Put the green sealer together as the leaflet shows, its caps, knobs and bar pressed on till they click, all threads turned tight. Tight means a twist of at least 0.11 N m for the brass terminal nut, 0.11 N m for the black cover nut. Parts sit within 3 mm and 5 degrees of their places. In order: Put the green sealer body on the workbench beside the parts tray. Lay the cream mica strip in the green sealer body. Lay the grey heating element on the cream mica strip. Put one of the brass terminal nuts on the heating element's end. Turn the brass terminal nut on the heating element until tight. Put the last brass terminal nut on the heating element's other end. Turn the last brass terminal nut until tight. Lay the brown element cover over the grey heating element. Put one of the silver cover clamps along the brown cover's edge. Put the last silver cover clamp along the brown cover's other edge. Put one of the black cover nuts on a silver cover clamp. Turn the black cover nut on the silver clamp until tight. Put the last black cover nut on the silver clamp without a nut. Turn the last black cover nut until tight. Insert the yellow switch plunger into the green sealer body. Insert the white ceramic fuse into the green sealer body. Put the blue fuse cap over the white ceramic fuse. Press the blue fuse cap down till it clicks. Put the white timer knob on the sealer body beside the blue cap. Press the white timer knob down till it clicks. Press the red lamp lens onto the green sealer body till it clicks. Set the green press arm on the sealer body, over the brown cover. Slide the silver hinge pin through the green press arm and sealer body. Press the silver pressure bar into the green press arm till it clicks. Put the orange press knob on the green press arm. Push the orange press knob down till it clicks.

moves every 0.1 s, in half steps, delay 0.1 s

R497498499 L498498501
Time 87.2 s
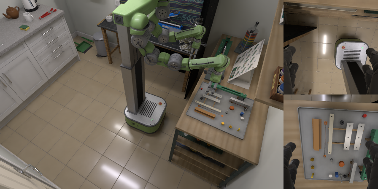C552 R622776476500600500543500590126t518426647i518574647m482574647r482426647e550733497 L612798596500600500457500410126t518574647i518426647m482426647r482574647e537753604

R492500497500502500500
R483500493500504500500
R464502484500510500500
R444504471500516500500
R418510460500522500500
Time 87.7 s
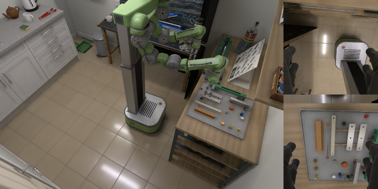C552 R615777472500600500549500587126t518426647i518574647m482574647r482426647e545736497 L612798597500600500457500410126t518574647i518426647m482426647r482574647e537753604

R397512448500530500500
R382516439500534500500
R372516433501538502500
R367516431501540502500 L497500499
R366516429501540502500
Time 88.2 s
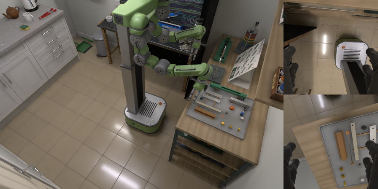C552 R586781456501600500573499569126t518426647i518574647m482574647r482426647e523745495 L612798596500600500457500410126t518574647i518426647m482426647r482574647e537753604

R366518429499540503500
R364518430499540503500
R364518430499540503500
R363518428501540502500
R364518430501540502500
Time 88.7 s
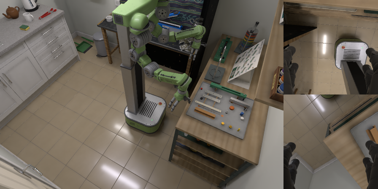C552 R551785438501600500592499539126t518426647i518574647m482574647r482426647e506750495 L612798596500600500457500410126t518574647i518426647m482426647r482574647e537753604

R363518433499542503500
R360518436499542503500
R359516442499540503500
R355516452499540503500
R352516465499540503500
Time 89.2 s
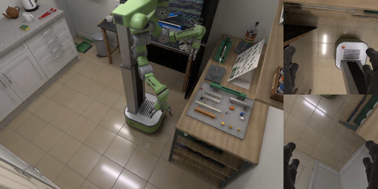C552 R512790421501600500600499500126t518426647i518574647m482574647r482426647e496753492 L612798596500600500457500410126t518574647i518426647m482426647r482574647e537753604

R350518479499540503500
R349518491499540503500
R352518511501540502500
R359516535501540502500
R368516562499542503500
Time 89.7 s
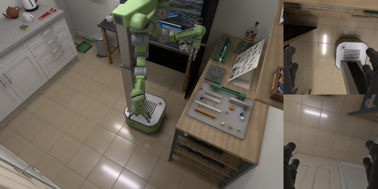C552 R478795422501600500595499469126t518426647i518574647m482574647r482426647e487756494 L612798596500600500457500410126t518574647i518426647m482426647r482574647e537753604

R377516581499542503500
R387516592501538502500
R396516592501536502500
R411514583501532502500
R428514568501526502500
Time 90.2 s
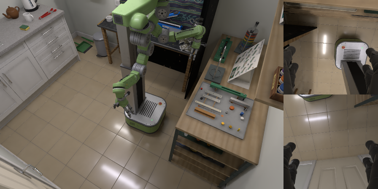C552 R451798443501600499579499439126t518426647i518574647m482574647r482426647e485760507 L612798596500600500457500410126t518574647i518426647m482426647r482574647e537753604

R447510548503518501500
R466506530503512501500
R482504518
R493502508501502502500
hold
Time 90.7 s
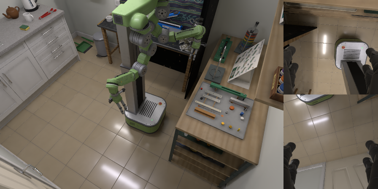C552 R442800450501600500573500432126t518426647i518574647m482574647r482426647e485761510 L612798596500600500457500410126t518574647i518426647m482426647r482574647e537753604

hold
hold
R498506501e500506500 L501498502e500502500
R498516501e500516500 Le502506499
R500522500e500522500 Le502512499
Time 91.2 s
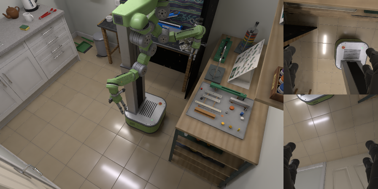C552 R442802450500600500573500432126t518426647i518574647m482574647r482426647e485762510 L612798596500600501457500410126t518574647i518426647m482426647r482574647e538753604

R500518500e499522498 L498500501e503512501
R500510500e500514500 Le503508501
hold
hold
R499500503
hold
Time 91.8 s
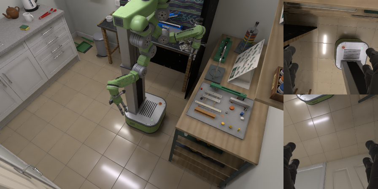C552 R442804450500600500573500432126t518426647i518574647m482574647r482426647e485765510 L612798596500600500457500410126t518574647i518426647m482426647r482574647e538755604

hold
L500496500
L503490501
L514480502500498500500
L526472503500496500500
L545464505500494500500
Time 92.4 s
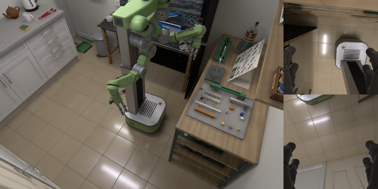C552 R442804450500600500573500432126t518426647i518574647m482574647r482426647e485765510 L614795596500600500458500409126t518574647i518426647m482426647r482574647e541753604

L564460509500490500500
L579452522500488500500
L587448533500488500500
L583446549499486498500
L574446557499486498500
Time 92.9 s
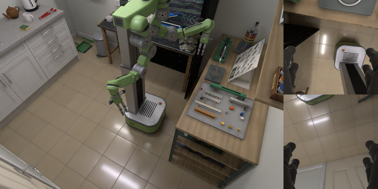C552 R442804450500600500573500432126t518426647i518574647m482574647r482426647e485765510 L632784602499600500466500406126t518574647i518426647m482426647r482574647e561742605

L562452559501488497500
L548460553501492497500e553478517
L532472538501494497500e537486513
L520482524e522488509
L510490511502498499500e511490504
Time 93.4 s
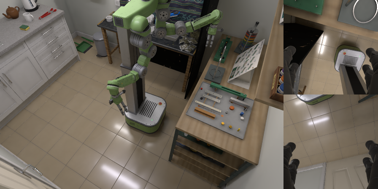C552 R443804450500600500573500432126t518426647i518574647m482574647r482426647e485765510 L646774614500600500475500403126t518574647i518426647m482426647r482574647e573735609

Le503496501
hold
L496498502
hold
hold
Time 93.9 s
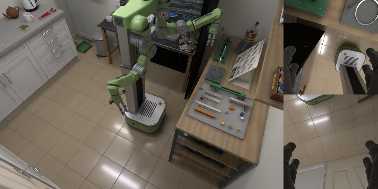C552 R443804450500600500573500432126t518426647i518574647m482574647r482426647e485765510 L647773615500600501475501403126t518574647i518426647m482426647r482574647e574734609

L498500501
hold
B501501499
B508504493
B520509483
B533515471
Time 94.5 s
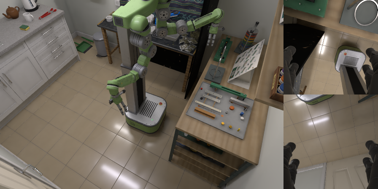C552 R442805452501600500572499430126t518426647i518574647m482574647r482426647e488765510 L649772612501600501473501404126t518574647i518426647m482426647r482574647e578735607

B543520462
B550523456
B553523454
B552523455
B546520460
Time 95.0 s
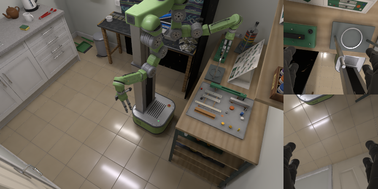C552 R455804459500600500560500420126t518426647i518574647m482574647r482426647e506765510 L684774586500600501459500409126t518574647i518426647m482426647r482574647e610735592

B536516468
B524511478
B511505490
hold
hold
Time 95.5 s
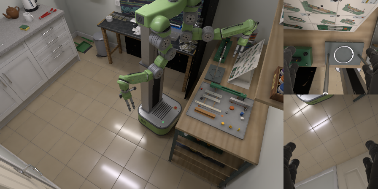C552 R459804461500600500555500416126t518426647i518574647m482574647r482426647e514765509 L697774572500600501453501412126t518574647i518426647m482426647r482574647e623734584

hold
hold
hold
hold
hold
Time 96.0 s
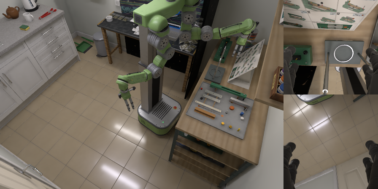C552 R459804461500600500555500416126t518426647i518574647m482574647r482426647e514765509 L696773572500600501453501412126t518574647i518426647m482426647r482574647e624735584

hold
hold
hold
L499496503
L502494508
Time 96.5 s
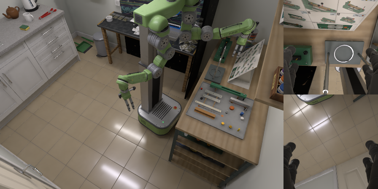C552 R458804461500600500555500416126t518426647i518574647m482574647r482426647e514765509 L696773573500600501453501412126t518574647i518426647m482426647r482574647e624734584

L502498523
L504508540
L504526563e498512523
L507540583500504500500e497518530
Re500500500 L508554600500514500500e501534535
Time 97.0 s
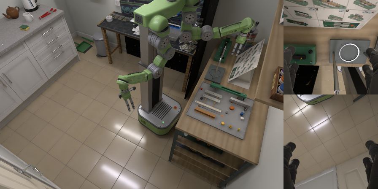C552 R458804461500600500555500416126t518426647i518574647m482574647r482426647e514765509 L698779587500600500451500413126t518574647i518426647m482426647r482574647e624736588

L510560608499528498500t500499500i500501500m500501500r500499500
L511560610499550498500
L513558609501568497500
L512560608502580499500
L510560608502586499500
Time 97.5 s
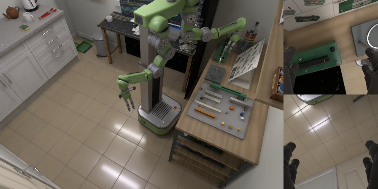C552 R459804461500600500555500416126t518426647i518574647m482574647r482426647e514765509 L700793613500600500417500444126t518573647i518427647m482427647r482573647e627748599

L509558607501588497500
L509558607501588497500
L509556602501586497500
L510552595501582497500
L509544582502570499500
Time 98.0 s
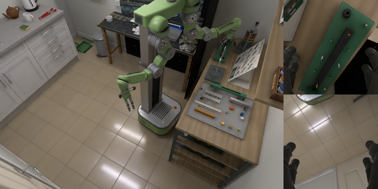C552 R459804461500600500555500416126t518426647i518574647m482574647r482426647e514765509 L703810642500600499403500523126t518573647i518427647m482427647r482573647e632753611

L505536566504558498500
L504524545503540496500
L501514526501524497500
L501504511502512499500
hold
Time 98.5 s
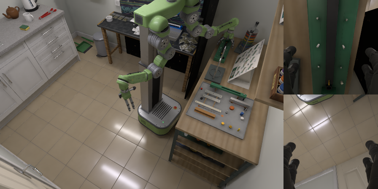C552 R459804461500600500555500416126t518426647i518574647m482574647r482426647e514765509 L704815651500600499412500548126t518573647i518427647m482427647r482573647e635752617

hold
hold
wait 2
L497496499
hold
hold
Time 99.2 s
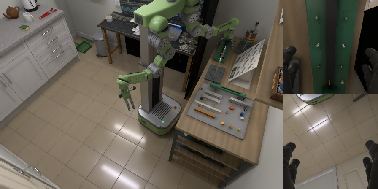C552 R459804461500600500555500416126t518426647i518574647m482574647r482426647e514765509 L704815651500600500412500548126t518573647i518427647m482427647r482573647e635752616

hold
L497502499
L497508499
L496516497
L498522496
L498524496
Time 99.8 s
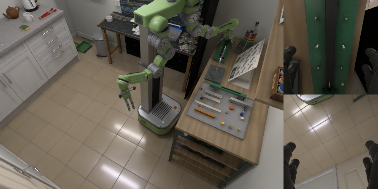C552 R459804461500600500555500416126t518426647i518574647m482574647r482426647e514765509 L704818650500600500412500548126t518573647i518427647m482427647r482573647e635753616

L498526496
L497524499
L497524499
L497522499
L497522499
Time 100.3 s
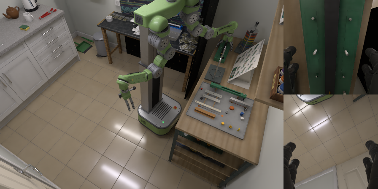C552 R459804461500600500555500416126t518426647i518574647m482574647r482426647e514765509 L704824650500600500412500548126t518573647i518427647m482427647r482573647e635754616

L497518499
L500516500
L497512499
L497508499
hold
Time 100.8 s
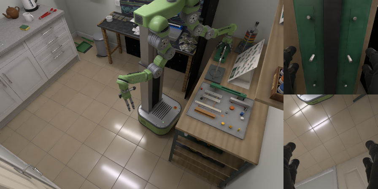C552 R459804461500600500555500416126t518426647i518574647m482574647r482426647e514765509 L704829650500600500412500548126t518573647i518427647m482427647r482573647e636754616

hold
hold
Lt500494500i500506500m500506500r500494500
Lt500489500i500511500m500511500r500489500
Lt500489500i500512500m500512500r500488500
Lt500491500i500511500m500511500r500489500
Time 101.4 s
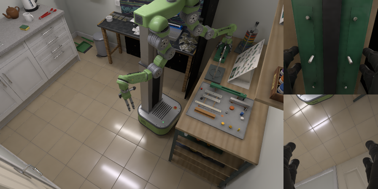C552 R459804461500600500555500416126t518426647i518574647m482574647r482426647e514765509 L704829650500600500412500548110t518563647i518437647m482437647r482563647e636754616

Lt500494500i500500499m500500499r500496500
Lt500495502i500515502m500515502r500485502
Lt500472502i500550496m500550496r500451496
Lt500450495i500577479m500577479r500425479
Lt500443490i500582470m500582470r500418470
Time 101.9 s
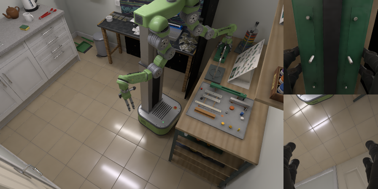C552 R459804461500600500555500416126t518426647i518574647m482574647r482426647e514765509 L704829650500600500412500548103t518560648i518441647m482441647r482560647e636754616

Lt500443490
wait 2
Li500581471m500581471
Lt500447492i500579474m500579474r500422474
L497496499t500449493i500577476m500577476r500423476
L497492499t500450493i500576477m500576477r500425477
L499484498t500451494i500575478m500575478r500426478
L500474496500496500500i500574479m500574479
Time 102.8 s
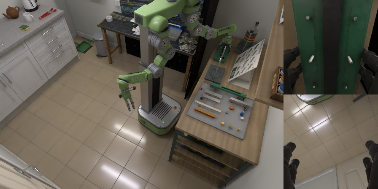C552 R459804462500600500555500416126t518426647i518574647m482574647r482426647e514765509 L704829650500600500412500548103t518559648i518441647m482441647r482559647e635754616

L502460490500492500500r500426479
L507442483501486497500
L515422475503482496500
L520402468503478496500
L519376462503478496500t500450493i500575477m500575477r500425477
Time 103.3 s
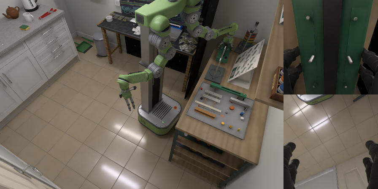C552 R459804462500600500555500416126t518426647i518574647m482574647r482426647e514765508 L706822645499600499407499537103t518559648i518441647m482441647r482559647e635754613

L519376456501480497500
L519382451501484497500
L513394440499490498500
L512398432
L508400425
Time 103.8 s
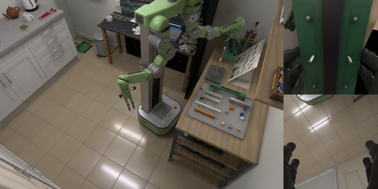C552 R459804462500600500555500416126t518426647i518574647m482574647r482426647e514765508 L710800630499600499403499525103t518559648i518441647m482441647r482559647e636748607

L501408420501504497500
L497416415501508497500
L493422412501512497500
L490428410499512498500
L488436406499514498500
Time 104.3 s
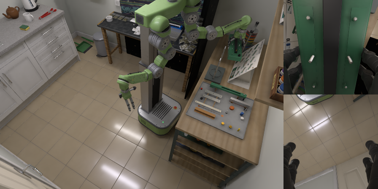C552 R459804461500600500555500416126t518426647i518574647m482574647r482426647e514765508 L709787609499600500405499531103t518559648i518441647m482441647r482559647e635743598

L484442403499514498500
L482444402499514498500
L476446405499510498500e484474461
L474450404499510498500e482476462
L469454404e484476461
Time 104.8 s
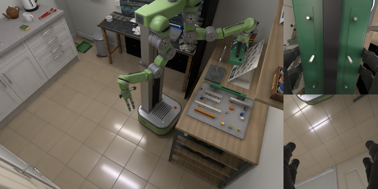C552 R459804461500600500555500416126t518426647i518574647m482574647r482426647e514764509 L705780584500600500409500541103t518559648i518441647m482441647r482559647e630739588

L466456403499506498500
L464460406
L460462408
L456464408
Re501502502 L452464410e474468470
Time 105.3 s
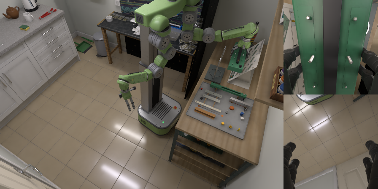C552 R459804461500600500555500416126t518426647i518574647m482574647r482426647e514764509 L697776559500600500410500544103t518559648i518441647m482441647r482559647e625736579

L448466412e474478470
Re500504500 L445468413500502500500e475484472
L439474416500504500500e475490472
L437478420500506500500e471488476
L434480423498510501500e472492478
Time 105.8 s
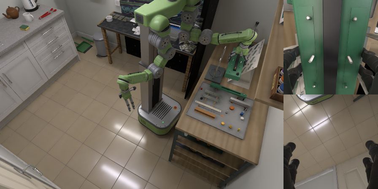C552 R459804461500600500555500416126t518426647i518574647m482574647r482426647e514765509 L683775537500600501411500546103t518559648i518441647m482441647r482559647e617735572

L433482426498512501500e473502477
L431486431500516500500e474504479
L434488436500518500500e473500482
L437490444500522500500e475498485
L443492450498526501500e480498485
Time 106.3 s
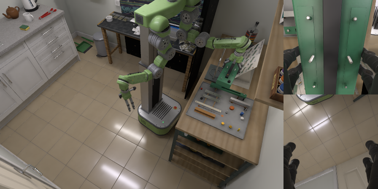C552 R459804461500600500555500416126t518426647i518574647m482574647r482426647e514765509 L667777519500600500419500558103t518559648i518441647m482441647r482559647e610738567

L451496457498528501500e483500488
L458496465500528500500e489490487
L469494473500524500500
L478488482497518499500
L487484491497510499500
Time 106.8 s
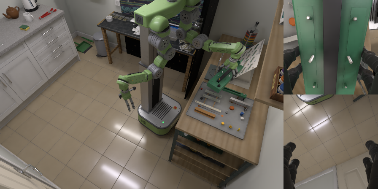C552 R459804461500600500555500416126t518426647i518574647m482574647r482426647e514765509 L658781510500600500434500575103t518559648i518441647m482441647r482559647e607739564

hold
hold
hold
hold
L497478504
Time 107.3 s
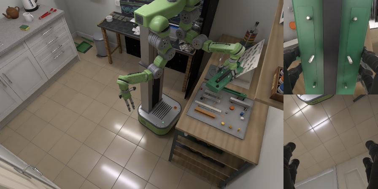C552 R459804461500600500555500416126t518426647i518574647m482574647r482426647e514765509 L658781509500600500435500576103t518559648i518441647m482441647r482559647e606739564

L496476506
hold
hold
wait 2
B500497500
B501491500
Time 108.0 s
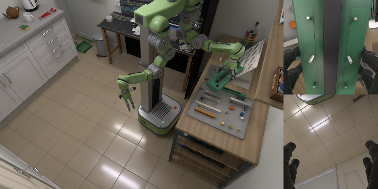C552 R459804461500600500555500416126t518426647i518574647m482574647r482426647e514765508 L658781510500600500435500576103t518559648i518441647m482441647r482559647e606739564

B502483500
B503476501
B503468501
B504461501
B505455500
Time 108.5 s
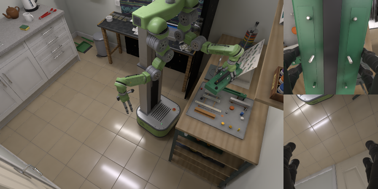C552 R452804449500600500555500416126t518426647i518574647m482574647r482426647e506765497 L650781499500600500434500576103t518559648i518441647m482441647r482559647e599739553

B505451500
B505446501
B506442501
B507439501
B507437501
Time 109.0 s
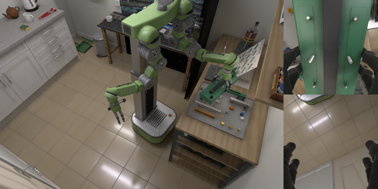C552 R436804425500600500555500416126t518426647i518574647m482574647r482426647e491765473 L635781475500600500434500575103t518559648i518441647m482441647r482559647e583739529

B507435501
L494478501 B507435501
B506436501
B506438501
B506440501
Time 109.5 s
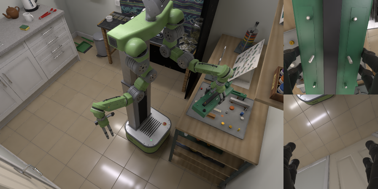C552 R420805399500600500555500417126t518426647i518574647m482574647r482426647e473765445 L618781449500600500434500575103t518559648i518441647m482441647r482559647e565739501

B506444501
B506448501
B505454501
B504460501
B503466501
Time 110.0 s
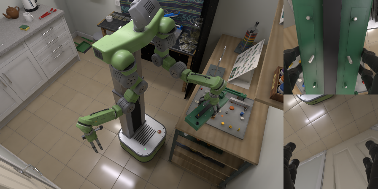C552 R405805375500600500556500417126t518426647i518574647m482574647r482426647e459765423 L603781426500600500434500575103t518559648i518441647m482441647r482559647e551739480

B503473501
B502480500
B501488500
hold
hold
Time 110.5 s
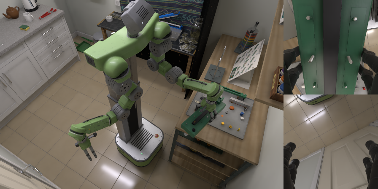C552 R399805366500600500556500417126t518426647i518574647m482574647r482426647e455765415 L597781417500600500434500575103t518559648i518441647m482441647r482559647e546739472

hold
hold
hold
hold
L496484500500506500500
